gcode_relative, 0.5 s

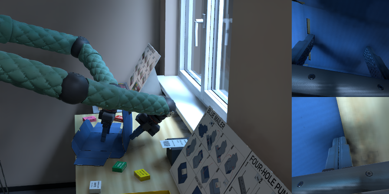R 806 34 27, -72 8 -69, 69 -8 -72, 0. L 680 79 16, -20 2 -98, -12 -99 0, 90. Base. Camera 835 -1845 798, 2 95 -30, 100 -2 0

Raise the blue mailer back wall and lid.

T1 G91 G1 X-13.9 Y1.2 Z28.3 A0.0 B0.0 C0.0 S5.0
